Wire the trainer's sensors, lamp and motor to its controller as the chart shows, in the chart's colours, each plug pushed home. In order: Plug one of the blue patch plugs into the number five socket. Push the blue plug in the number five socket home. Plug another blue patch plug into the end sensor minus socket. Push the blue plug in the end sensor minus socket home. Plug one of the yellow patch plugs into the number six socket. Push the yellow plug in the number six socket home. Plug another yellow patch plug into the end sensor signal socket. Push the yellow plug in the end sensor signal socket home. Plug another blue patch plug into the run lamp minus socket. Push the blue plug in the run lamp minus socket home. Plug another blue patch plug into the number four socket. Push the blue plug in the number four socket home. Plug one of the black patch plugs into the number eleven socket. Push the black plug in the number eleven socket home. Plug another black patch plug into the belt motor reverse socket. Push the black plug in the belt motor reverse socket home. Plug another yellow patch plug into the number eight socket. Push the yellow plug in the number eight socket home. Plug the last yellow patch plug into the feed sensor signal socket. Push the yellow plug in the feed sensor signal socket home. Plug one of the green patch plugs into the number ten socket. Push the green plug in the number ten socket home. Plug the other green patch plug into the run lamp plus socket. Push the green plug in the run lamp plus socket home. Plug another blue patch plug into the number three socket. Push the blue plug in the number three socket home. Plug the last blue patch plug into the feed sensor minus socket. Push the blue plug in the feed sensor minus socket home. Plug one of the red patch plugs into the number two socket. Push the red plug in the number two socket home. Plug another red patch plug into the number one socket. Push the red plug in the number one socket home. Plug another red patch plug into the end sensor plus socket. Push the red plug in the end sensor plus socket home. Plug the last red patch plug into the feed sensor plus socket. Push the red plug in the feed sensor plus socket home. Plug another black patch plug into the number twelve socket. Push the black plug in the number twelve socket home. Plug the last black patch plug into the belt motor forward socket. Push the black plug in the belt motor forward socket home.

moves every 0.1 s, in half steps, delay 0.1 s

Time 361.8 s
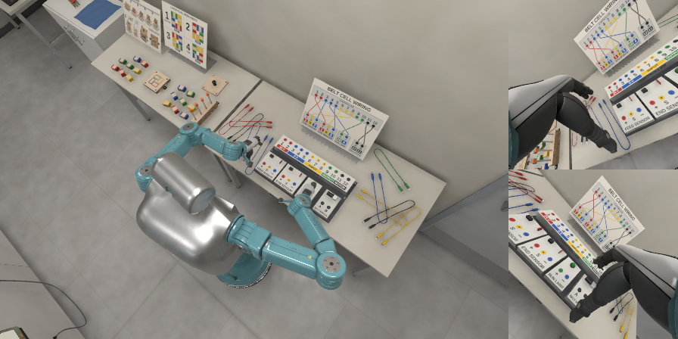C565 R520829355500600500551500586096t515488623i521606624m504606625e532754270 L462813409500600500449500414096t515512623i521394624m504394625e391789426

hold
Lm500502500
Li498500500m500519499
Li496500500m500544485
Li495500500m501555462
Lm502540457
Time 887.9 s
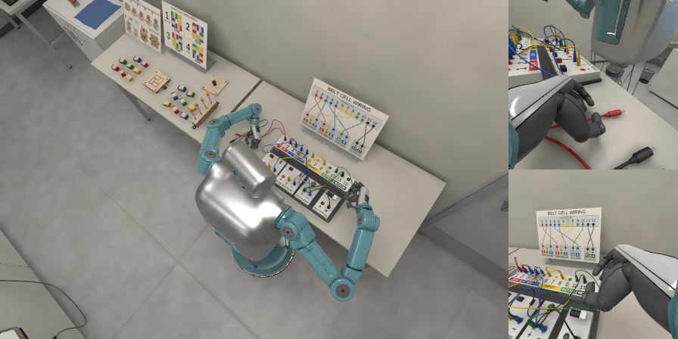C565 R570830363449570549569500572009t517530606i518564608m507544575e549824260 L445885456443567452435500576009t518470606i518436607m506457574e407832458

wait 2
L480504483500502500500e473492503
L461508469500504500500e450488500
L454514464e446494496
L461518469500502500500e457500493
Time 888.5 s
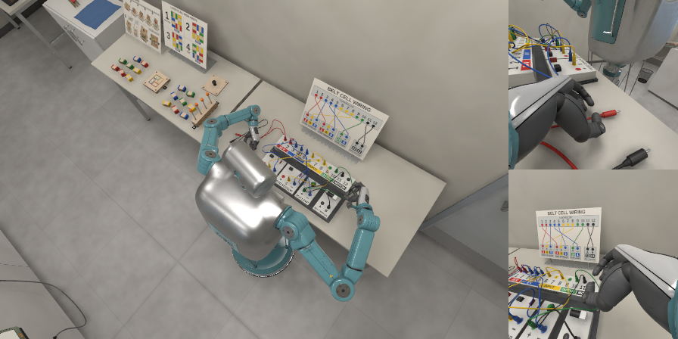C565 R570830363449570549569500572009t517530606i518564608m507544575e549824260 L441885453443567453436500577009t518470606i518436607m506457574e402831458

L474522479
L485524488
L493520495
L498514498
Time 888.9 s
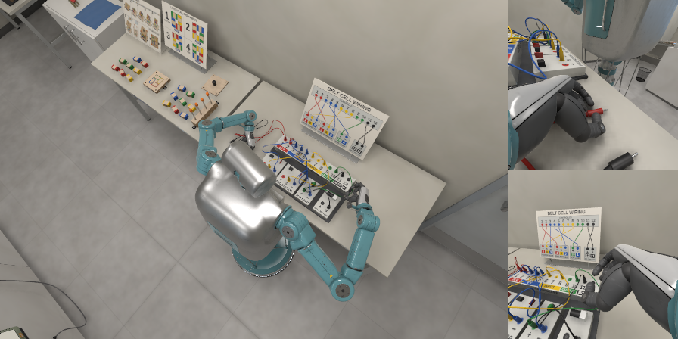C565 R570830363449570549570500572009t517530606i518564608m507544575e549824260 L435890448442567453437500578009t518470606i518436607m507457574e396832456

hold
L500504500
hold
Lm500499501
Li499499501
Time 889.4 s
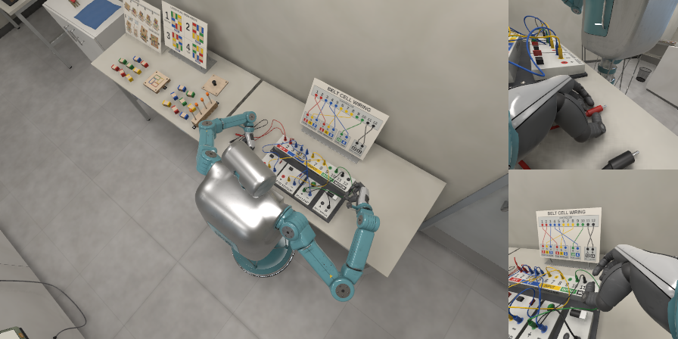C565 R570830363449570549569500572009t517530606i518564608m507544575e549824260 L435891448443567453437500578009t518470606i518436607m506457574e396832456

Lt500495500i500504500
hold
Lt500499500i501505500
Lt499503500i500505500
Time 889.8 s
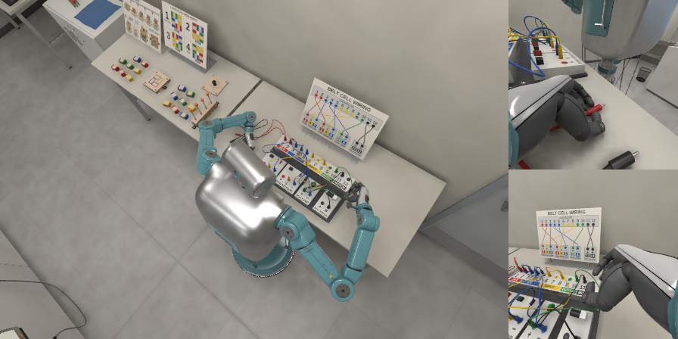C565 R570830363449570549569500572009t517530606i518564608m507544575e549824260 L435891448443567453437500578004t518467606i518439607m506456574e396832456

Lt500502500i499500500
Lt500499499i500501499m500500499
Lt500494498i501503498m500500497
Lt500494498i501505498
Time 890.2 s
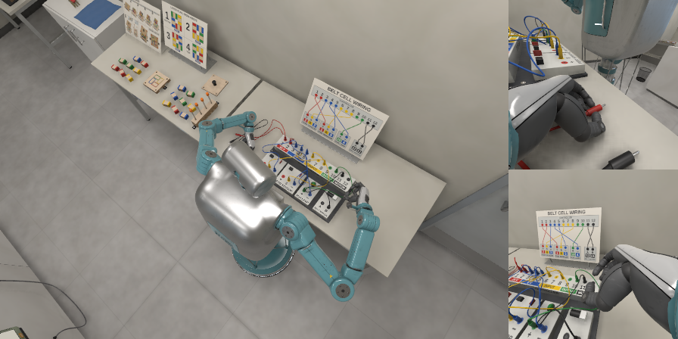C565 R570830363449570549569500572009t517530606i518564608m507544575e549824260 L435891448443567453437500578005t518468606i518441607m506456574e396832456

Lm500500497
Lt500494498m500500497
Lm500500497
Lm500500497
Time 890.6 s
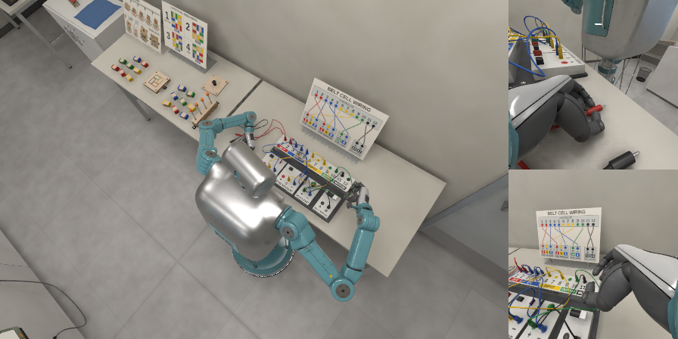C565 R570830363449570549569500572009t517530606i518564608m507544575e549824260 L435891448443567453437500578003t518467606i519442607m506455571e396832456

Li501505498m500500497
L498500500t500494497i501506497m500500497
L500478500500500500500t500491496i501508496m500500497
L504448497498500498500m500500497
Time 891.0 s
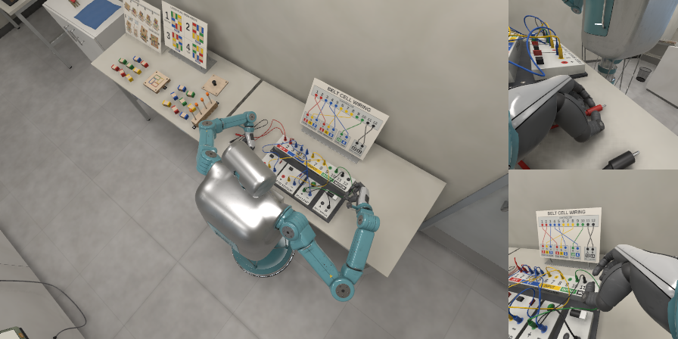C565 R570830363449570549569500572009t517530606i518564608m507544575e549824260 L435891448442567453437500578002t518466606i519443607m506455568e396831456

L513418491501502490500t501494498i501506497m500500497
L526400487502504482500t501497499i501504498m500500497
L540388485505502476500t501496499
L551386480505500474500t501495498i501506497e486458512
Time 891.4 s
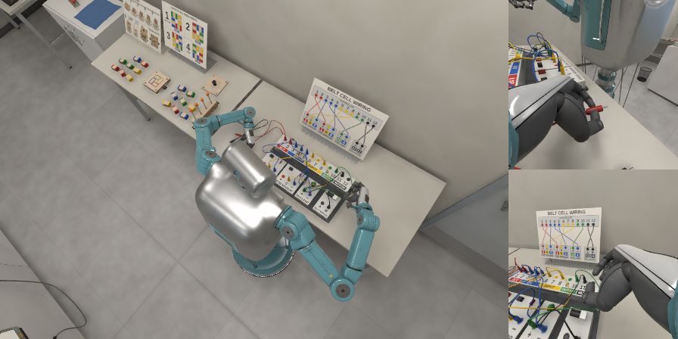C565 R570830363449570549569500572009t517530606i518564608m507544575e549824260 L438876446447572455438503579001t518465606i518443607m506455564e391826457

L561388477508498471500t501494498
L572394474510498465500t501493497i501507496
L580404471513500459500t502492496i502508495
L586414468515502456500t502491496i502509495
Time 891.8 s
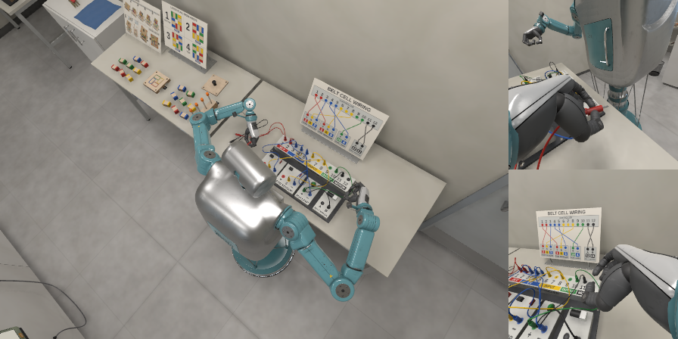C565 R570830363449570549569500572009t517530606i518564608m507544575e549824260 L453850441467586462441512579001t518465606i518443608m506455563e391818461

L589430462518508452500
L588450458520516448500i501510495
L580470457520524448500t501491496e547502508
L570488456518530452500e546508503
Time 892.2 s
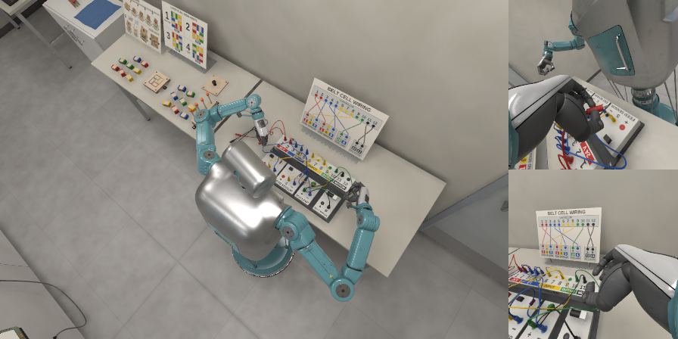C565 R570830363449570549569500572009t517530606i518564608m507544575e549824260 L473838434497597477454519586001t518465606i518443608m506455563e401817463

L556504456516536454500
L546514455513540455500
L537522456513542457500
L529530457511544459500t501492497i502509495m500500499
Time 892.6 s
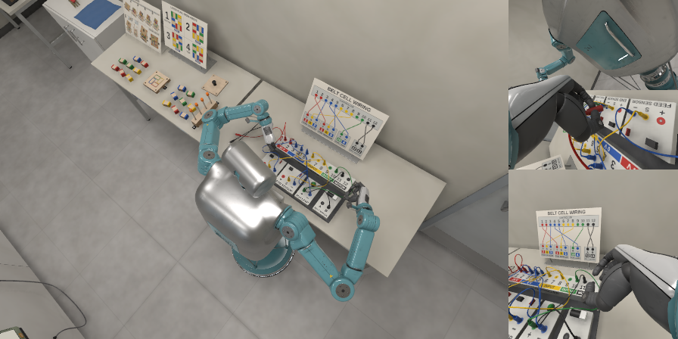C565 R570830363449570549569500572009t517530606i518564608m507544575e549824260 L486838425525596485485519597001t518465606i518443608m506455563e409822462

L523538456509544461500t501493497i502508495
L517544456507546461500t500496499i501505497
L513550457503548462500
L511558457501548462500
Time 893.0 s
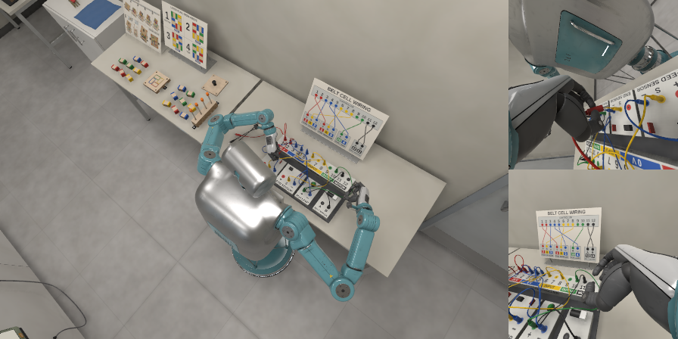C565 R570830363449570549569500572009t517530606i518564608m507544575e549824260 L491845417544588481518512598001t518465606i519443608m506455562e413828459

L509566459499548462500t501496498
L507574459498546464500e507542475
L506574464498542466500
L508570471498534468500
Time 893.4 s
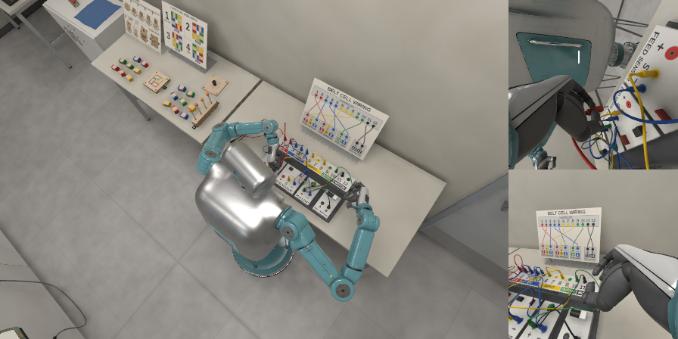C565 R570830363449570549570500572009t517530606i518564608m507544575e549824260 L494860406557572461556501583001t518465606i518443608m506455562e416840453

L509560479499526474500
L508546487500516482500
L505524495501508490500t500495498i501506496
Li501505498
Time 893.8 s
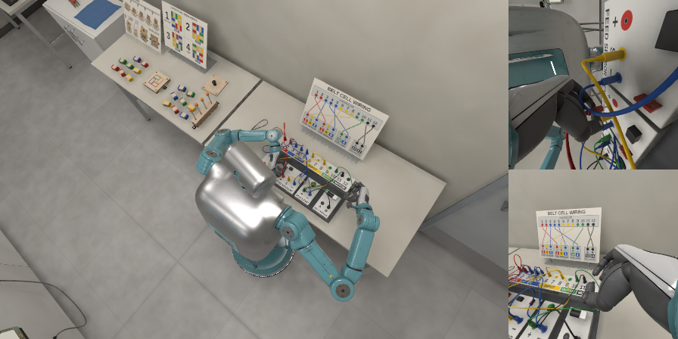C565 R570830363449570549569500572009t517530606i518564608m507544575e549824260 L496871402561562450568492573001t518465606i518443608m506455562e416845449

hold
hold
Li501505497
L500500502491492505500
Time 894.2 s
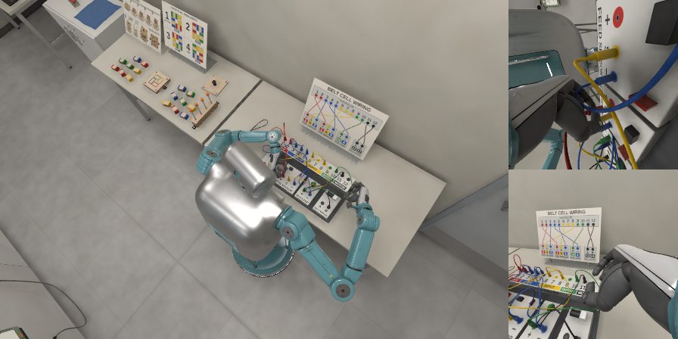C565 R570830363449570549569500572009t517530606i518564608m507544575e549824260 L496872402561561450568491572001t518465606i519443609m506455562e416845449

L500498502478478514500
L498500502474476515500
L498504502
L500508500
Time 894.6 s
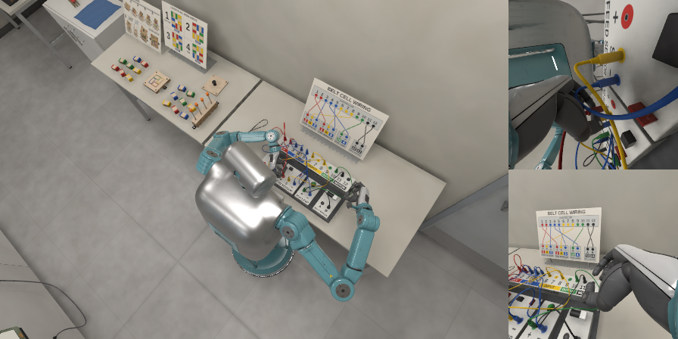C565 R570830363449570549569500572009t517530606i518564608m507544575e549824260 L496871402562560450560504580001t518465606i519443608m506455562e413847447

L502510500
L500510500
L500510500
L500508500
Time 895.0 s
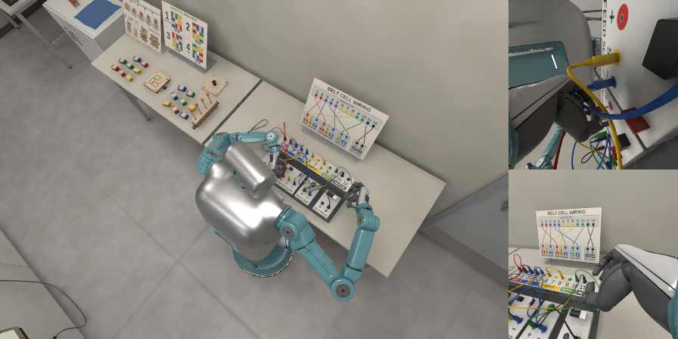C565 R570830363449570549569500572009t517530606i518564608m507544575e549824260 L496873402563559450559506580001t518465606i519443608m506455562e413848446

hold
Lt501494498i501506497
Lt501493497i501507496
Lt501492496i501508495
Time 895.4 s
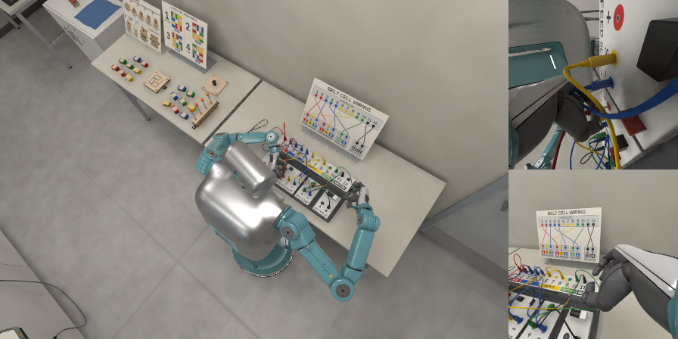C565 R570830363449570549569500572009t517530606i518564608m507544575e549824260 L496874402563559449559506580001t517465606i518443608m506455562e413848446

Lt501491496i502509495
Lt501490495i502510494
Lt502489495
L500506500
L500508500
L500510500
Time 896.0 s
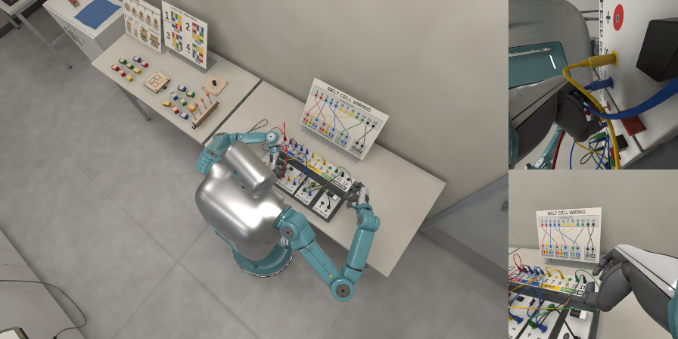C565 R570830363449570549569500572009t517530606i518564608m507544575e549824260 L496874402563559449559506580001t517465606i518443608m506455562e413848446

L500512500
L500512500
L500514500
hold
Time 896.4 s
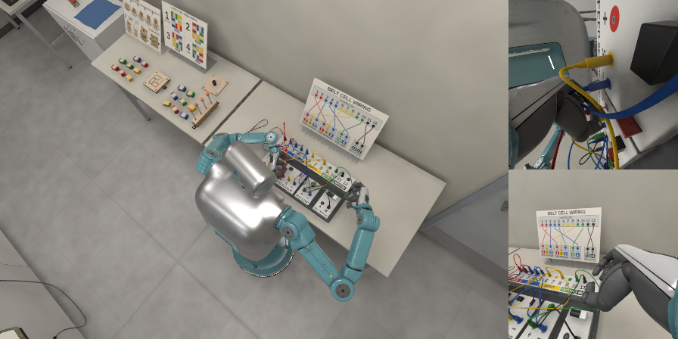C565 R570830363449570549569500572009t517530606i518564608m507544575e549824260 L496875402563559450559506580001t516464606i518443608m506455562e413848446

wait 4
L500504500
hold
hold
hold
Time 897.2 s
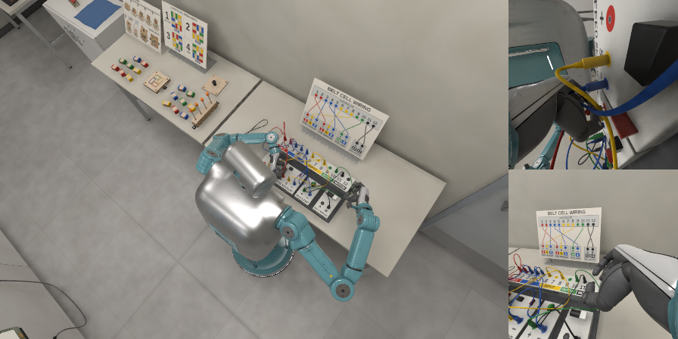C565 R570830363449570549569500572009t517530606i518564608m507544575e549824260 L496876402563559450559506581001t516464606i518443608m506455562e413849446

hold
Lt502491496i502509495m500501501
Lt502496498i501503497m500501505
Lt501502500i500497499m500502508
L500504500t501504501i499495500m500500506
Lt501505501i499495500m500500503
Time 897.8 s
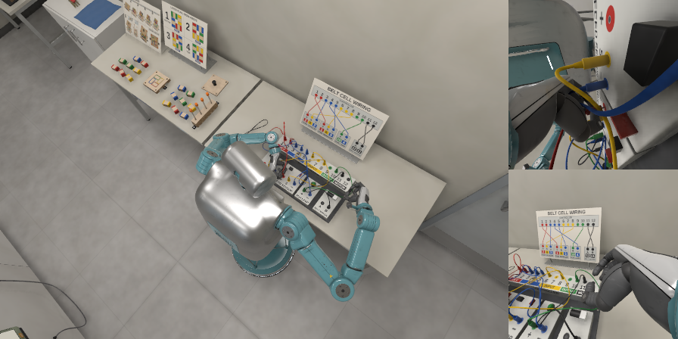C565 R570830363449570549569500572009t517530606i518564608m507544575e549824260 L496876402563559450559506581002t517465606i519441607m506457568e413849446

Lt501504501m500500502
L500490500500500498500m500500502
L502472498499502492500t500502500m500500502
L504466500499506488500t500501500m500500502
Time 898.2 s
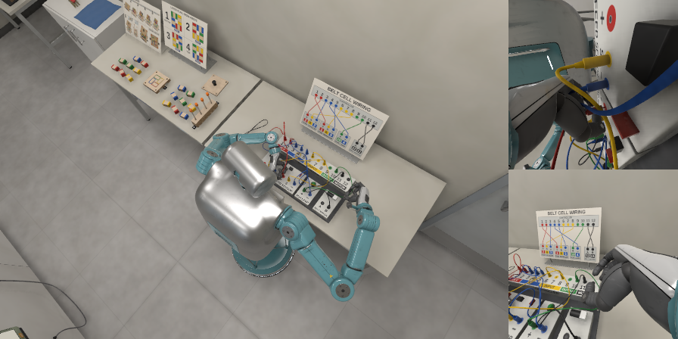C565 R570830363449570549569500572009t517530606i518564608m507544575e549824260 L496874402564558449560505580009t518470607i518437608m506456571e413848446

L502476500500506486500m500500502
L500486498499504488500t500499500i500501500m500500502
Lt500498500
Lm500500501
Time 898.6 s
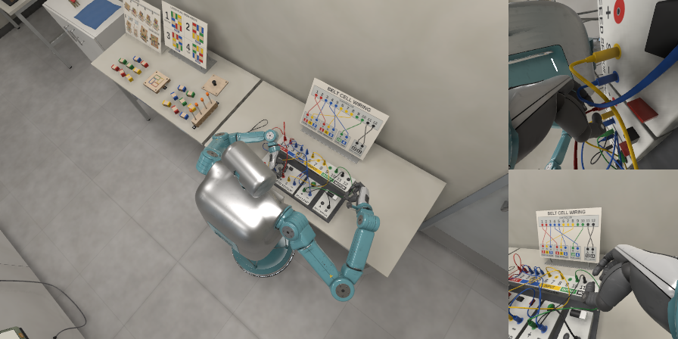C565 R570830363449570549569500572009t517530606i518564608m507544575e549824260 L496870402566553447562500578008t518470607i518437608m506457573e412848446

hold
hold
L502500500500502500500t500497500i501504500
Lt500496500i501505500
Li501505500
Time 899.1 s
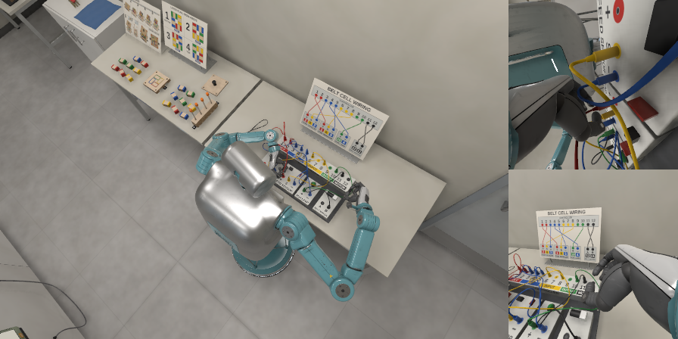C565 R570830363449570549569500572009t517530606i518564608m507544575e549824260 L496870402566553447563500578004t518467607i518439608m506457574e412848446

Lt499497500i500505500
Li500505500
Lt500498500i500505500
Lt500500499i500501500
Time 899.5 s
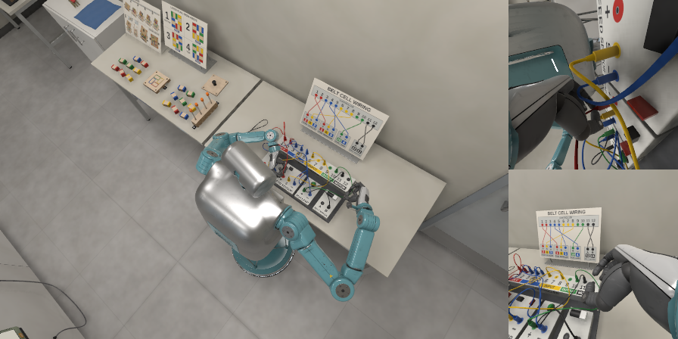C565 R570830363449570549569500572009t517530606i518564608m507544575e549824260 L497870402566553447563500578000t517464607i519445608m506457574e413848446

L500502500t501497498i501504498m500500499
L500504500t501493495i502508495m500500497
L500506500t501489494i502511493
L500508500m500500497
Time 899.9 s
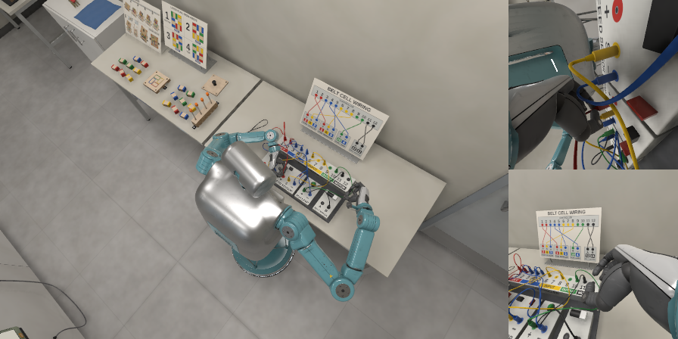C565 R570830363449570549569500572009t517530606i518564608m507544575e549824260 L497870402566553447563500578000t518463605i520447608m506457571e413848446

L500510502m500500497
L500510502m500500497
Lt501491496m500500497
Lm500500497
hold
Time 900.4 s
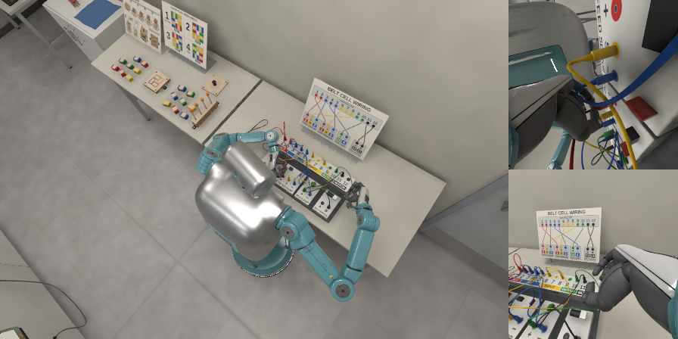C565 R570830363449570549569500572009t517530606i518564608m507544575e549824260 L497870402566552446563500578000t518462605i521446608m506457566e413848446

Lm500500497
L500512504
L500514502
L498516502m500499498
L498518502
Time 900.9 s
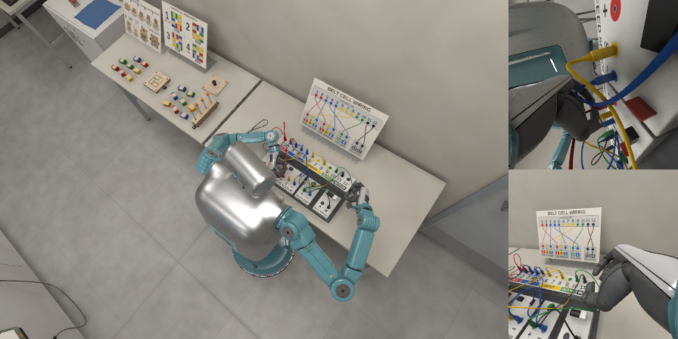C565 R570830363449570549569500572009t517530606i518564608m507544575e549824260 L497871402566552446563500578000t518462605i521447607m506457564e413849446

L500518504
hold
L500512504502500502500
hold
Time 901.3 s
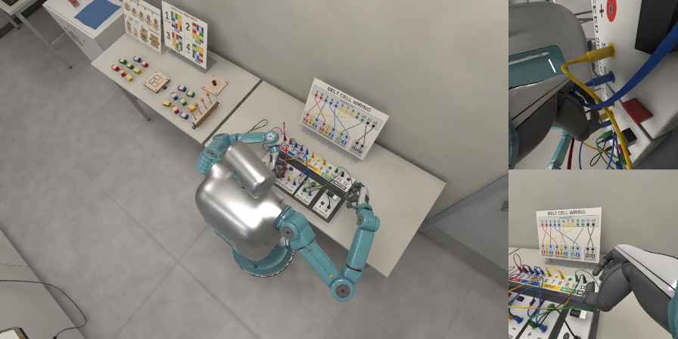C565 R570830363449570549569500572009t517530606i518564608m507544575e549824260 L497872401566552446563500578000t518462605i521446607m506456563e413849446

hold
L500506502i500510494m500499500
L500502502t501495497i500506496m500500503
L500498502t500503501i498497499m500501506
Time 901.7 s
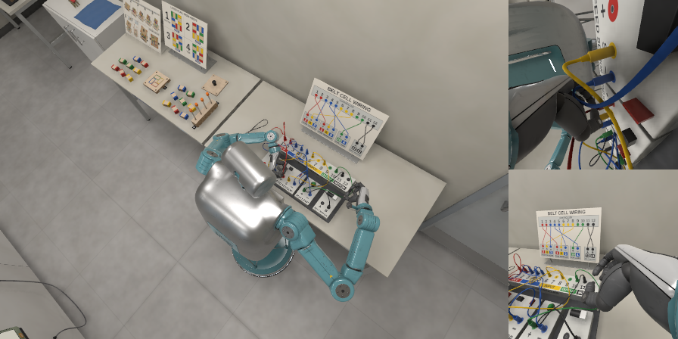C565 R570830363449570549569500572009t517530606i518564608m507544575e549824260 L497872401566553447563500578000t518462605i521446608m506455563e413849446

L498492504t499508502i497490500m500501510
L495480505t499509502i498489500m500501508
L491468507t499507502i498491501m500500506e492484513
L489460511t500503499i499497500e490480517
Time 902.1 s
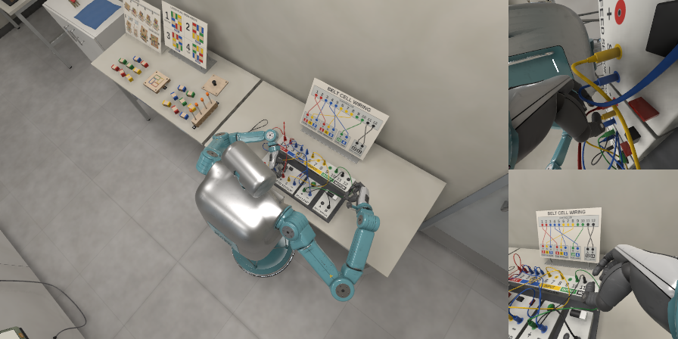C565 R570830363449570549569500572009t517530606i518564608m507544575e549824260 L496868403566553447563500578010t517471607i518435608m506457573e412847447

L487458510t500500499e490482517
L491472507t500500499
hold
hold
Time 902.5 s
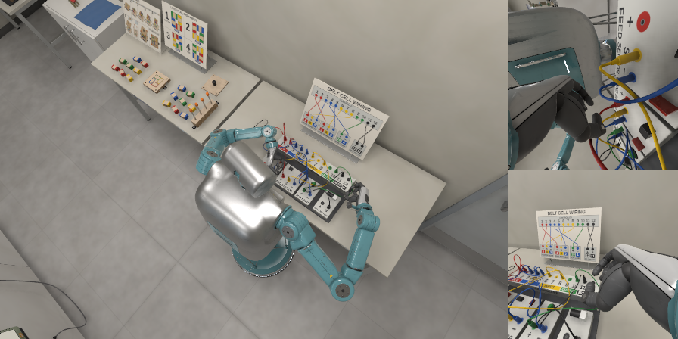C565 R570830363449570549569500572009t517530606i518564608m507544575e549824260 L494862404566553447563500578011t518471606i517435608m506457575e411845450

hold
Lt500501501i500499502
Lt500507509i498491511
Lt500519517i497476517
Lt499532516i498468513
Lt500530509i500475505
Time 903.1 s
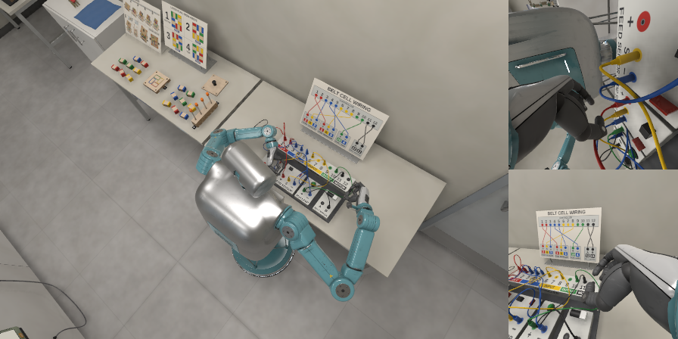C565 R570830363449570549569500572009t517530606i518564608m507544575e549824260 L494862404566553447563500578024t518479616i515423620m506456575e411845449

Lt498522500i501487500
Lt497513497i501493498
Lt496509497
Lt497506498i500497499
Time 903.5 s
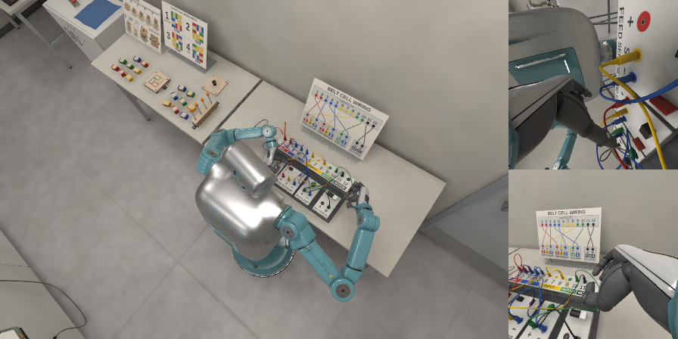C565 R570830363449570549569500572009t517530606i518564608m507544575e549824260 L494862404566553447563500578068t517510624i515398625m506456575e411845449

L496496503t499492502i500504501
L482480516t500484502i499510500
L468460528502500502500t501483502i500512501
L461442544504500515500t501488500i500508499
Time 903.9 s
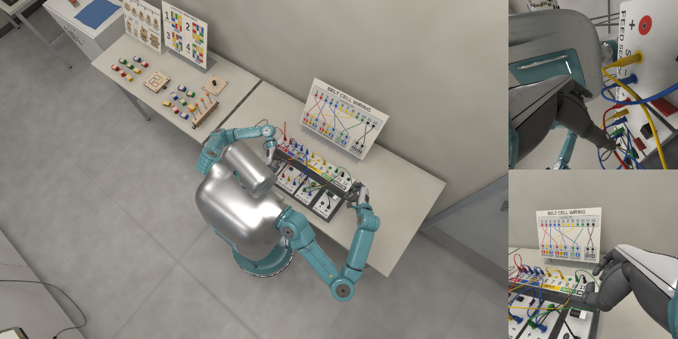C565 R570830363449570549569500572009t517530606i518564608m507544575e549824260 L491859406566554447563500578056t515503625i515406626m506456575e408842451

L459432558507502529500t500489500i500509500
L457436575507508543500t500488500i500510500
L455446589508512551500t500488500i500511500
L455464593511514556500t500490500i500510500e532430534
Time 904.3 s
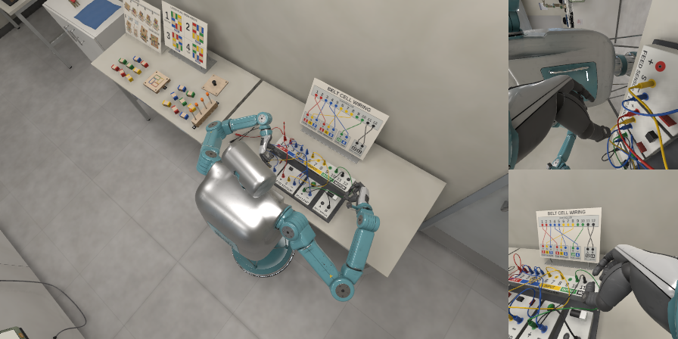C565 R570830363449570549569500572009t517530606i518564608m507544575e549824260 L483848417553567448563509577039t515490625i515416626m506456575e408834457

L453482587516512554500t500491500i500512500e526422531
L457496577518510549500t500491500i500513500e519426526
L460506568521508543500t500491500i500507500e514426522
L462516566526506539500t500500499i500503499e510418519
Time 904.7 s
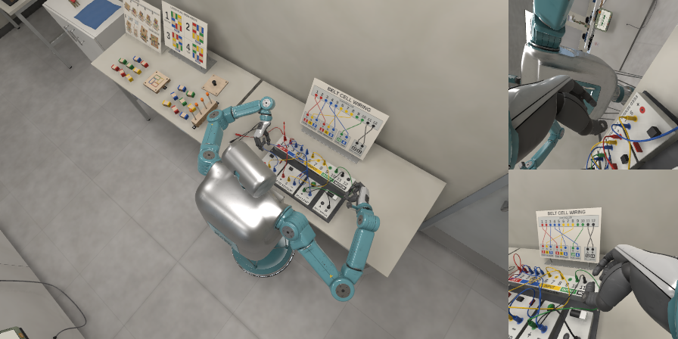C565 R570830363449570549569500572009t517530606i518564608m507544575e549824260 L470844437517587453563527573017t515476625i515432626m506456575e414815464

L458524567531502540500t500493498i501510497m500500498e506414515
L452536569537498541500t500497500i500503500m500500499e505430509
L447546570542496539500e505450505
L445556570544492537500t500501501i500498501m500500501e500462500
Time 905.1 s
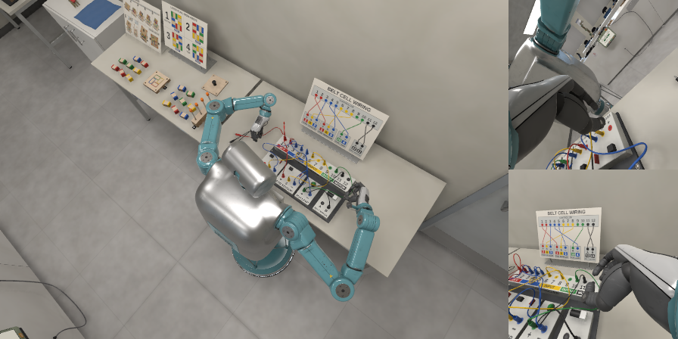C565 R570830363449570549569500572009t517530606i518564608m507544575e549824260 L460850452489596475555527579009t515471624i516438625m506457573e415801467

L444564568546488534500t500499500i500499500e504466500
L442574566545486531500e506476499
L442578562543484529500e508502501
L449574554537486525500e506516499
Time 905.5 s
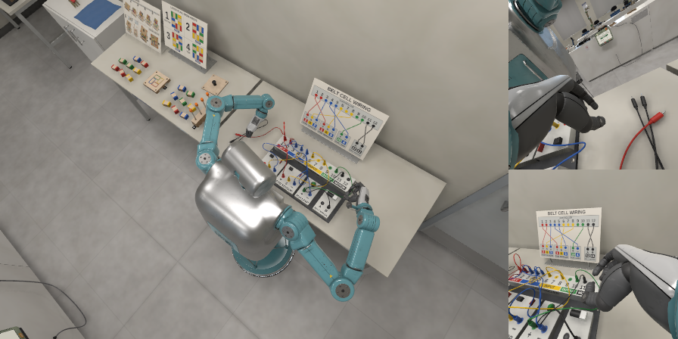C565 R570830363449570549569500572009t517530606i518564608m507544575e549824260 L448863465469595500543515589010t515471624i516436625m506457574e416796467

L459568543528488521500
L468554530520492517500
L478540519513496512500
L491520509505498507500
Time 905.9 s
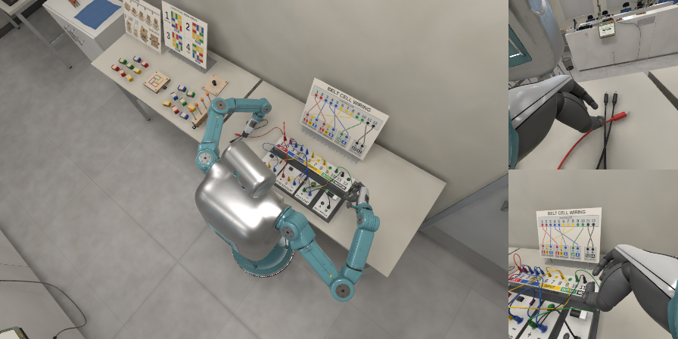C565 R570830363449570549569500572009t517530606i518564608m507544575e549824260 L437877476452586516533501594009t515471624i516436625m506456574e418802466

L498506502502500502500
hold
hold
hold
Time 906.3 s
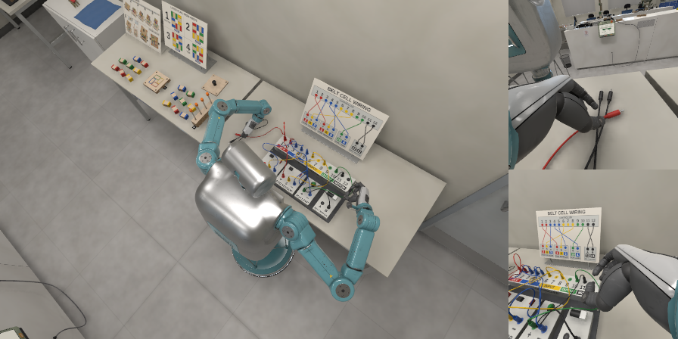C565 R570830363449570549569500572009t517530606i518564608m507544575e549824260 L437879477450585517533500594009t515471624i516436625m506457574e419803466

L483504504500504500500
L465510508500508500500
L458518511500508500500
L463524510500508500500
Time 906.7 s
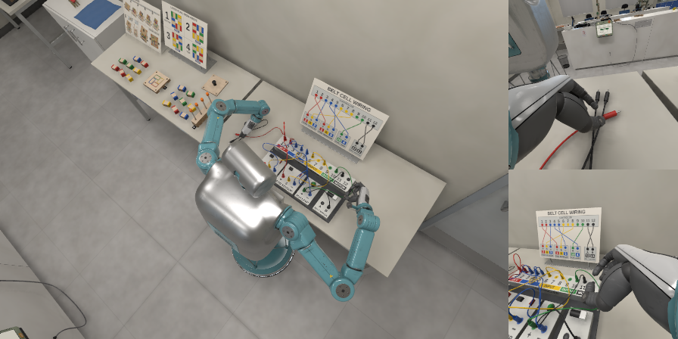C565 R570830363449570549569500572009t517530606i518564608m507544575e549824260 L433880478451585519536500593009t515471624i516436625m506457574e416803466

L475528507
L487528505
L496524502
L500516500
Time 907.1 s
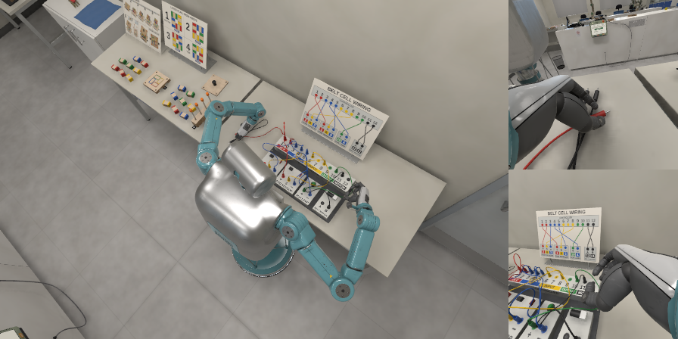C565 R570830363449570549569500572009t517530606i518564608m507544575e549824260 L427886479451585520539500592009t515471624i516436625m506456574e414806466

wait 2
Li499500500
Lt498500500
hold
Lt499496500i500504500
hold
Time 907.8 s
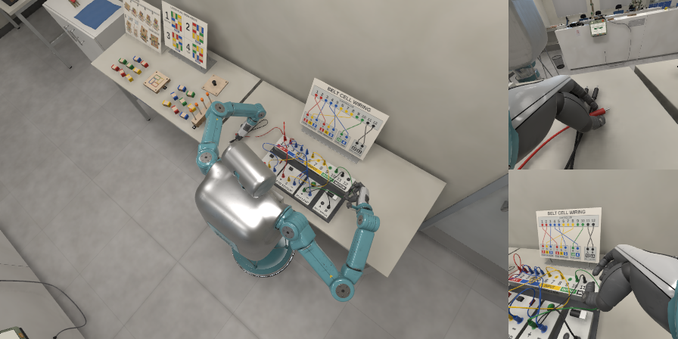C565 R570830363449570549569500572009t517530606i518564608m507544575e549824260 L427887479451585521539500592009t516470624i515436625m506457574e414806466

Li500505500
L500506502t499496500i500506500
L500506502t499496500i500507500
Lt500496500i501508499
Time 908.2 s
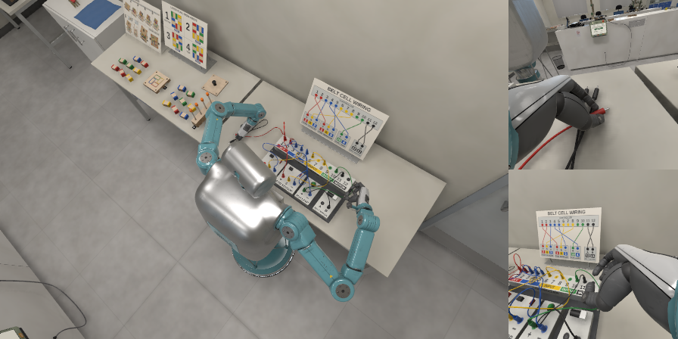C565 R570830363449570549569500572009t517530606i518564608m507544575e549824260 L427887479451585520539501592003t515466624i515439626m506456574e414807466

Lt500496500i501510499
Lt500497499i501508498
Lt500494497i501511496m500500498
Lt500490496i502514494m500500497
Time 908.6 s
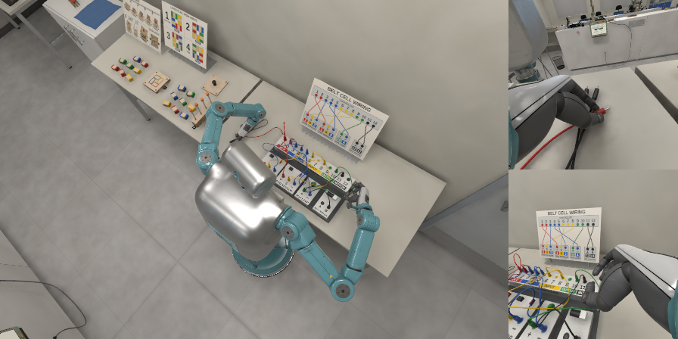C565 R570830363449570549569500572009t517530606i518564608m507544575e549824260 L427887479451585520539501592000t515464625i516441627m506456574e414807466

Lm500500497
Lt501490497i502512496m500500497
Lm500500497
hold
